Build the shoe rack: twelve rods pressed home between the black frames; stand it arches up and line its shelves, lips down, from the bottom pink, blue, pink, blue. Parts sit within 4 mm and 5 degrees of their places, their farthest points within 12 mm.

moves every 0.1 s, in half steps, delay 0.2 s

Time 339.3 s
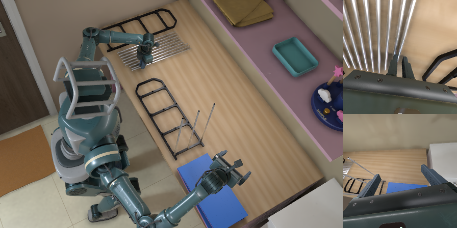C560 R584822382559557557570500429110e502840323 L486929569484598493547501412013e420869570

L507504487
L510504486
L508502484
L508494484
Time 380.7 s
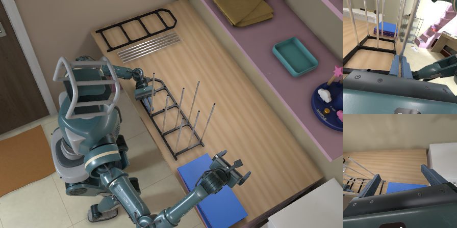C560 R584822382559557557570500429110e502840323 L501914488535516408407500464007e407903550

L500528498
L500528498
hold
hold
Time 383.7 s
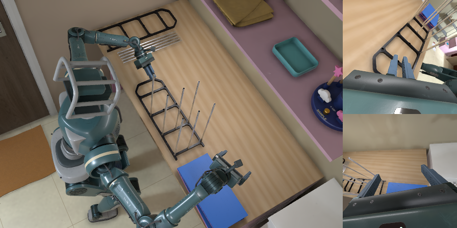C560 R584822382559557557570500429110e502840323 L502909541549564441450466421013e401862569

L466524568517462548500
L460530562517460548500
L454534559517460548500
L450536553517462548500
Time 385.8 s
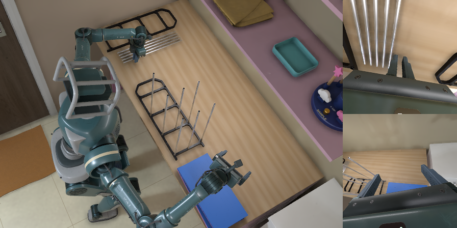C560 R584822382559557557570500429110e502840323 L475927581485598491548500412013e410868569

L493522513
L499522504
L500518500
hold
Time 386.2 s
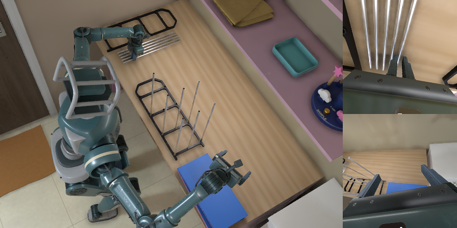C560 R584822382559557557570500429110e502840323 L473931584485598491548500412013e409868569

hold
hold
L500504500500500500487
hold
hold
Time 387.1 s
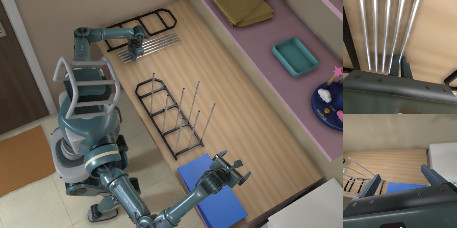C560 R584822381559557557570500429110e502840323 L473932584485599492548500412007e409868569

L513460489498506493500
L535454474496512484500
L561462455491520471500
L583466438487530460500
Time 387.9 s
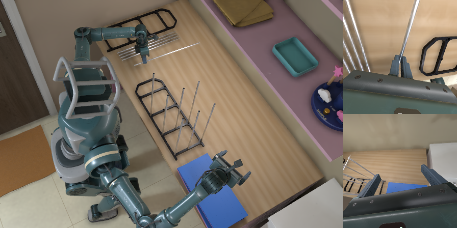C560 R584822382559557557570500429110e502840323 L492919569514597481521479405007e410868569

L606456415485540447500
L598458413482540448500
L582464411482538448500
L558472409485538447500e523558473
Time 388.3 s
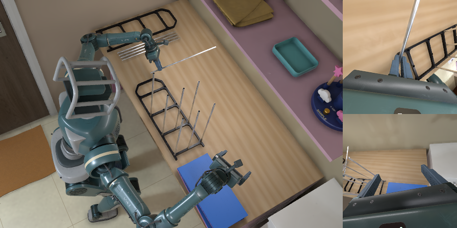C560 R584822382559557557570500429110e502840323 L517909548543580459477466409007e420880566

L532480407485538447500
L502492403484540449500
L476502399484540449500
L455510400484538449500
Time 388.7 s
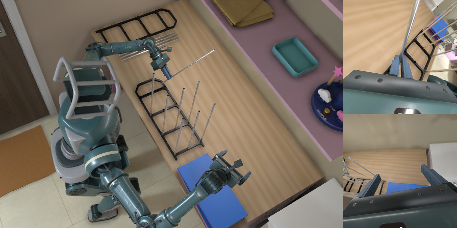C560 R584822382559557557570500429110e502840323 L525904529555555437441472424007e422892560

L442514403484536451500
L441514415486534457500
L450512430490528467500
L463510450494520476500e485534461
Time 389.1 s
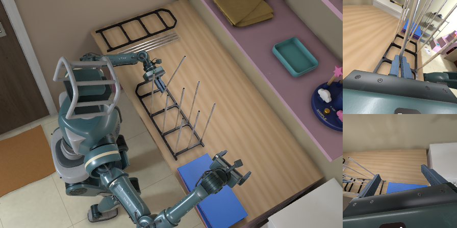C560 R584822382559557557570500429110e502840323 L514907509550527418417490445007e413904550

L477508467496514484500
L488504483496508491500
hold
hold
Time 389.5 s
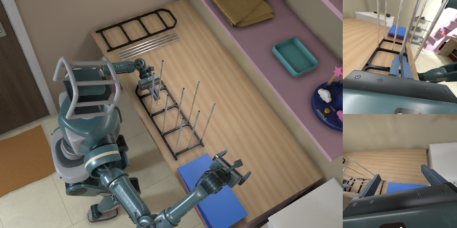C560 R584822382559557557570500429110e502840323 L508908501544517412411500455007e410909544

hold
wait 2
L509502496
L522504493
L540506489
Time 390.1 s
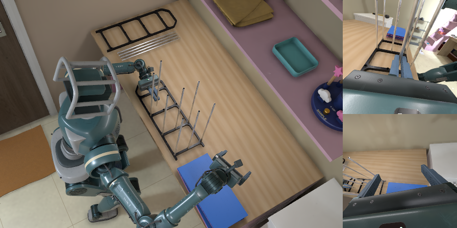C560 R584822382559557557570500429110e502840323 L508908501544517412411500455007e410910544

L549510485
L538514489
L520518495
L506522500
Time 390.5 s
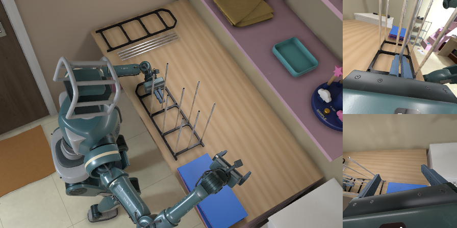C560 R584822382559557557570500429110e502840323 L517910498544517412410500455007e419912542

L502522500
L500518500502500500500
L500516502
L500514502
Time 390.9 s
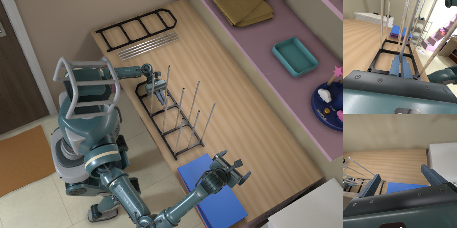C560 R584822382559557557570500429110e502840323 L518913498544516412411500455007e420913541

hold
hold
hold
L500518500
L500526500
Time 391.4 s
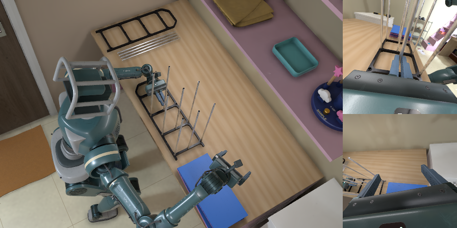C560 R584822381559557557570500429110e502840323 L518914498544516412411500455007e420913540

L500528502
L500528502
hold
L500526502
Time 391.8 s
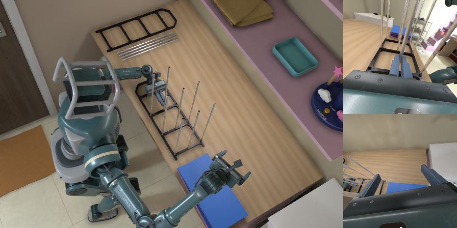C560 R584822381559557557570500429110e502840323 L518915498544515411410500455007e420913540

L500514500
L500504500
L500500500
hold
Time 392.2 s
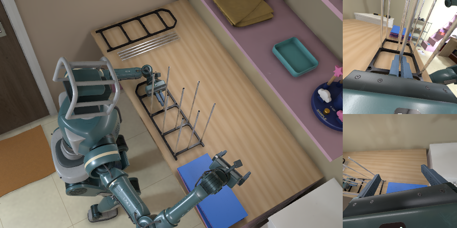C560 R584822382559557557570500429110e502840323 L518916498544516412411500455007e420913540

hold
hold
L500500500502500500510
L500500500500500500506
hold
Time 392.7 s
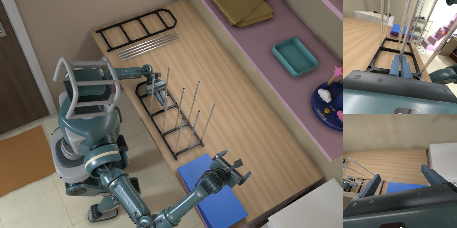C560 R584822382559557557570500429110e502840323 L518916498544517412411500455007e420913540

hold
L498500501502500500500
L496500507
L492500515
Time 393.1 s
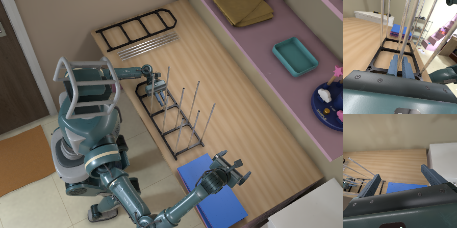C560 R584822382559557557570500429110e502840323 L518915498544517412411500455013e420913540

L485500535
L477498558501496504500
L482492580504486517500
L489484594509478531500
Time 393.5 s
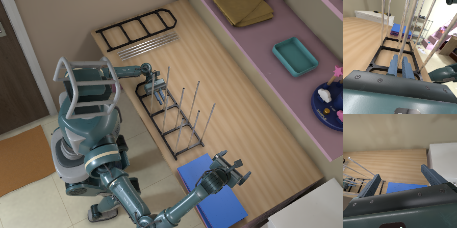C560 R584822382559557557570500429110e502840323 L516915503544518412411500455013e416911543

L495478610512470542500
L496474621515464547500
L494476622516460551500
L489484619516460551500e485416552
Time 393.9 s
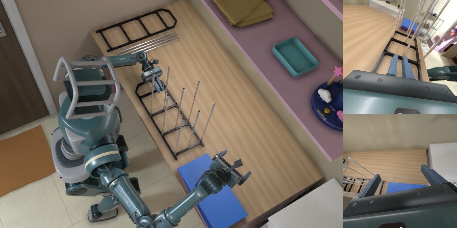C560 R584822382559557557570500429110e502840323 L514913521551532421420486442013e412902552

L479492608516460551500e487420542
L469502597516460551500e487422534
L460512587515460553500e487426528
L451520579515460553500e489436520
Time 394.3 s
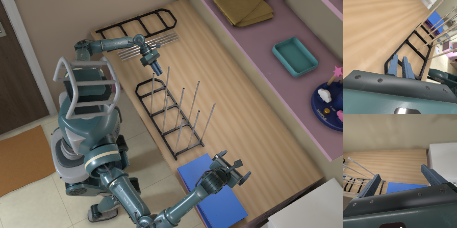C560 R584822382559557557570500429110e502840323 L511909546554561442449469420013e408884563

L441528570517460554500e490446514
L435534562518460552500e491456510
L429540554516460551500
L427540552515460553500
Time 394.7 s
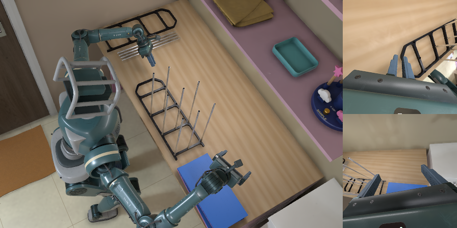C560 R584822382559557557570500429110e502840323 L501913563539585465487467407013e406870568

L428538550515460553500
L431534547515462549500
L438530540512468542500
L451524531510476535500
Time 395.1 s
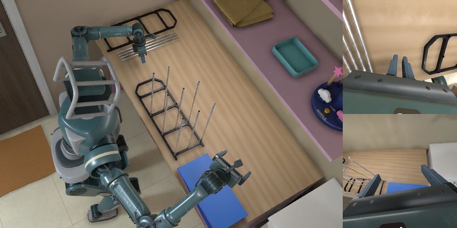C560 R584822382559557557570500429110e502840323 L484922575507599485530484406013e407867569

L466516520508482525500
L478508513506490516500
L490504506502496507500
hold
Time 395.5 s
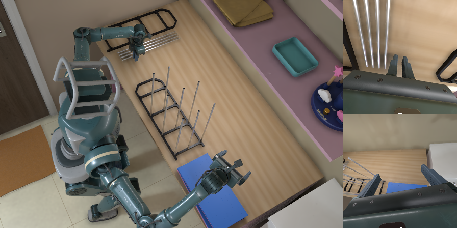C560 R584822382559557557570500429110e502840323 L475926581487599491547499412013e409869569

hold
L500500500500500500500
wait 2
L496500507
L490502516
L483506529
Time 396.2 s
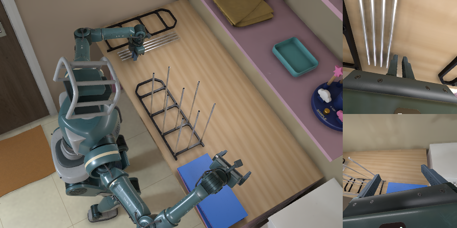C560 R584822382559557557570500429110e502840323 L474926582485598492548500412013e409869569

L479510534
L485516525
L493520513
L497522503
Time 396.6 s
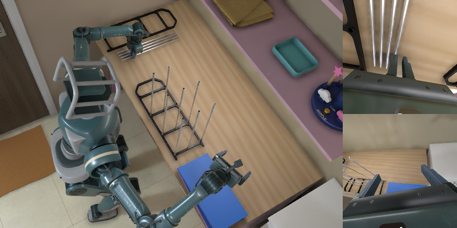C560 R584822382559557557570500429110e502840323 L470928588485598491548500412013e408867569

L500518502
hold
L500504500
hold
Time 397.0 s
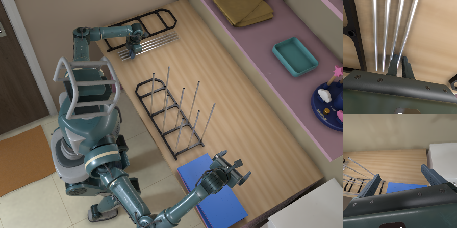C560 R584822381559557557570500429110e502840323 L470932588485598491548500412013e408868569

hold
L500504500500500500487
hold
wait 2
L500500498
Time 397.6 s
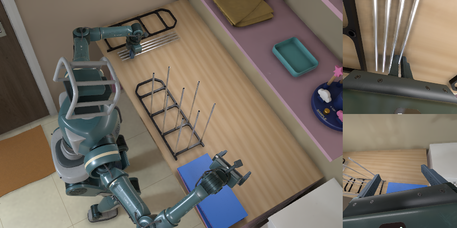C560 R584822381559557557570500429110e502840323 L470932589485599492548500412007e408868569

L500494498
L505478495499502498500
L515460489498506493500
L539456477496512484500
L568464459493518471500
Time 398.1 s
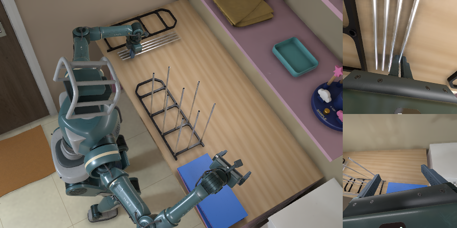C560 R584822382559557557570500429110e502840323 L471927588487599491546498411007e407867569

L593470443491526463500
L610466433489532454500
L617462426487534451500
L620460423486536449500
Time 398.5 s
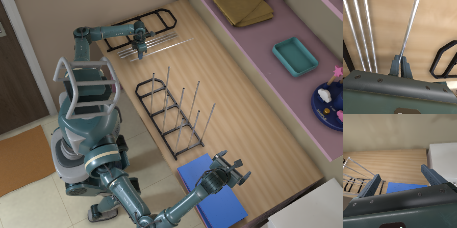C560 R584822382559557557570500429110e502840323 L489920577510598485527483405007e410870569

L620460423486536449500
L618460423488534450500
L615460422488534448500
L607462418486536447500e561556470
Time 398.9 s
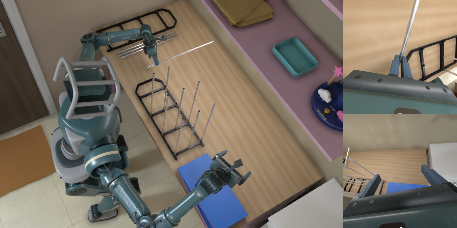C560 R584822382559557557570500429110e502840323 L514912560538587470494470405007e421880566

L589468415486538447500
L564478411486538447500
L533490409487536445500
L507500405485536445500
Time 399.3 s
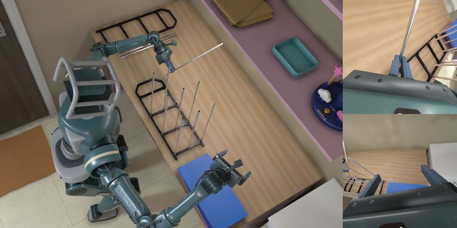C560 R584822382559557557570500429110e502840323 L532905545555568451461470413007e430888561

L485508403486538447500
L468514405488538450500
L464516415488532456500
L468514430490526465500
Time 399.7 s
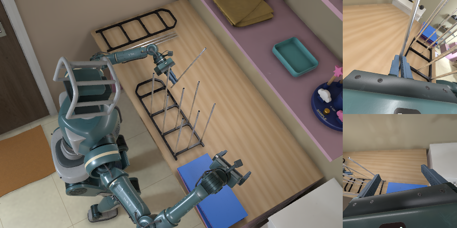C560 R584822382559557557570500429110e502840323 L531906522559535428427486433007e427904551

L476510449492520473500e494536459
L484508467496514483500
L490504483499508489500
L498502493499504496500
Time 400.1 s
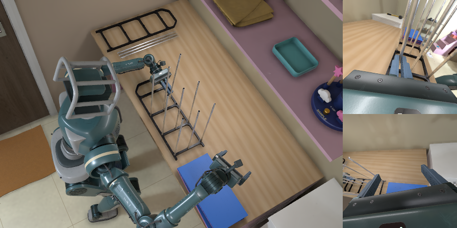C560 R584822382559557557570500429110e502840323 L526908511554519418416499445007e424911542

hold
L500500500
hold
hold
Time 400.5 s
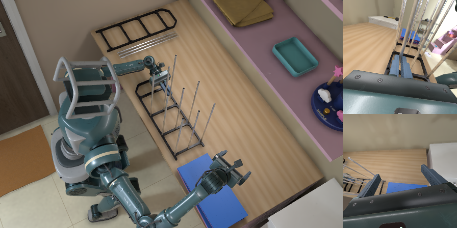C560 R584822382559557557570500429110e502840323 L525908510552517417415500447007e424912542

hold
L511502497
L524502494
L542504490
L550508490
L539514491
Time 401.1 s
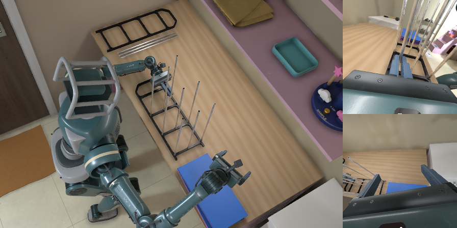C560 R584822382559557557570500429110e502840323 L529909509552517417415500447007e429912541

L520520495
L506522500
L502520500
L500518500
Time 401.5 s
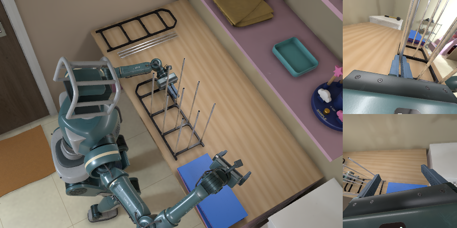C560 R584822382559557557570500429110e502840323 L535912508552517416415500447007e434913539

L500514500
hold
hold
hold
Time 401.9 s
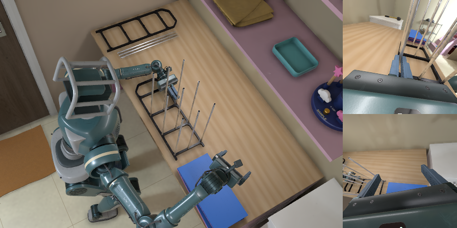C560 R584822382559557557570500429110e502840323 L536914508553516416415500447007e434913538

L498508500
L498510500
L500516500
L500524500
L500528500
